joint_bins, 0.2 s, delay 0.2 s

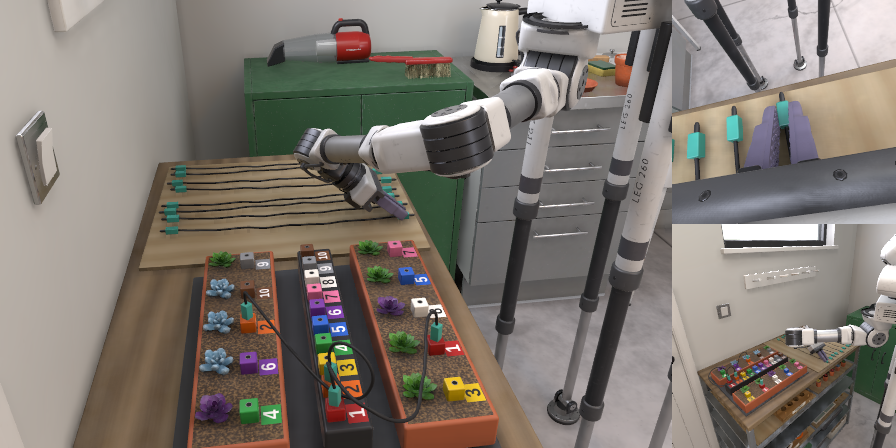R joints -35 91 110 113 54 97 121, 490 -99 25, -73 21 -65, 27 96 0, 11. Torso joints 676. Base. Camera 1015 884 609, -32 -81 -48, -93 37 -1

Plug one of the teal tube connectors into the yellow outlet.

116 145 111 141 126 127 117 0 128 128 128 128
